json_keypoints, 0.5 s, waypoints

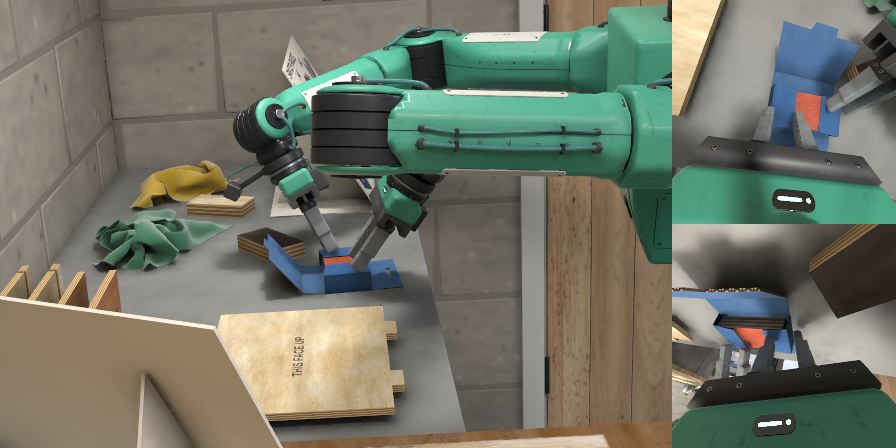R 569 -103 38, -46 15 -87, 21 -94 -27, 29. L 513 -18 45, 58 5 -81, 20 -98 9, 29. Base. Camera 322 1517 582, 14 -94 -30, -99 -12 -6
{"right": {"points": [624.5, -121.1, 142.6, 564.0, -80.0, 44.4, 574.1, -125.7, 31.1]}, "left": {"points": [443.7, -23.6, 143.0, 518.2, -41.4, 47.4, 508.2, 6.0, 43.2]}, "base": [0.0, 0.0, 0.000]}

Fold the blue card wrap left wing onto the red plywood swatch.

{"right": {"points": [624.0, -120.5, 136.1, 563.9, -80.7, 37.2, 573.9, -126.1, 24.6]}, "left": {"points": [446.6, -63.0, 138.7, 528.4, -93.8, 46.0, 511.0, -10.3, 42.2]}, "base": [0.0, 0.1, 0.000]}
